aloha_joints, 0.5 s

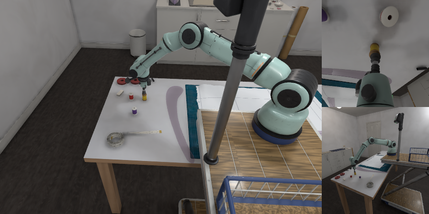R joints -53 73 12 65 -18 44 128, 672 509 51, 1 0 -100, 85 53 1, 40. Camera -341 374 818, 76 2 -65, 5 -100 2
[-0.931, 1.268, 0.218, 1.133, -0.310, 0.767, 2.239, 1.00]

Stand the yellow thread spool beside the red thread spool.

[-0.911, 1.051, 0.171, 1.481, -0.238, 0.311, 2.206, 1.00]
